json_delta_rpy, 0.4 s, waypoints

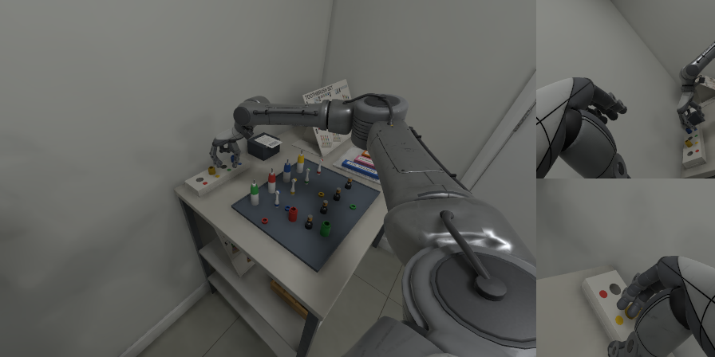R 766 -269 117, 2 3 -100, 68 74 3, 40, tips 14 23 134, 25 78 136, 6 79 135, -11 44 70. L 561 225 370, 42 -51 -75, -44 61 -66, 104, tips 9 10 133, 25 -112 135, 6 -113 135, -11 -113 131. Base. Head -32 37. Camera 129 -47 550, 67 -42 -61, -53 -85 0

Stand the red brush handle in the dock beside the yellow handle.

{"right": {"position": {"x": -138.3, "y": -54.8, "z": 25.7}, "rotation": {"roll": -0.7, "pitch": 0.8, "yaw": 5.1}, "thumb": {"thumb_x": 0.1, "thumb_y": 0.1, "thumb_z": 0.1}, "index": {"index_x": -0.1, "index_y": 0.1, "index_z": 0.0}, "middle": {"middle_x": 0.0, "middle_y": -0.7, "middle_z": -0.1}, "ring": {"ring_x": 0.0, "ring_y": -0.3, "ring_z": 1.4}}, "left": {"position": {"x": 0.5, "y": -0.1, "z": -0.4}, "rotation": {"roll": 0.1, "pitch": 0.1, "yaw": 0.1}, "thumb": {"thumb_x": 0.0, "thumb_y": -0.1, "thumb_z": 0.0}, "index": {"index_x": 0.0, "index_y": -0.1, "index_z": 0.0}, "middle": {"middle_x": 0.0, "middle_y": 0.1, "middle_z": 0.0}}, "base": {"forward": 0.0, "left": 0.1, "turn_left": 0.0}, "head": {"pan": 0.1, "tilt": 0.0}}
